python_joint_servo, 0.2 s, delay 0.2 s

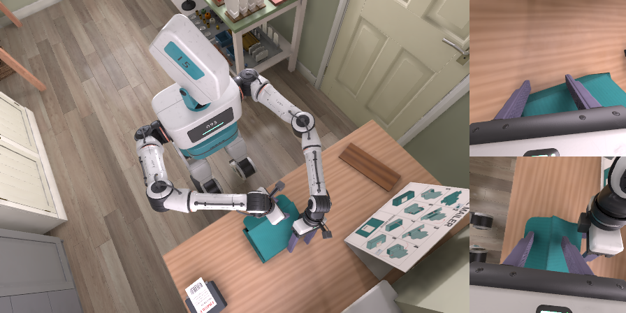R joints 111 10 -105 70 122 -66 -37, 547 59 943, 9 38 -92, 99 0 10, 63. L joints 94 13 -105 45 118 -57 21, 693 52 836, 27 -40 -87, -12 -91 38, 80. Torso joints 258. Base. Camera 682 -133 1954, -39 14 -91, 53 84 -9
right.servo_j([1.935, 0.179, -1.833, 1.214, 2.121, -1.150, -0.647])
right.gripper.move(0.063)
left.servo_j([1.635, 0.223, -1.838, 0.778, 2.052, -0.990, 0.371])
left.gripper.move(0.080)
torso.move(0.258)
base.move(0.000, 0.000, 0.000)

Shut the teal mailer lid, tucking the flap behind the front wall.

right.servo_j([1.925, 0.178, -1.836, 1.209, 2.112, -1.144, -0.653])
right.gripper.move(0.058)
left.servo_j([1.633, 0.221, -1.836, 0.774, 2.054, -0.991, 0.370])
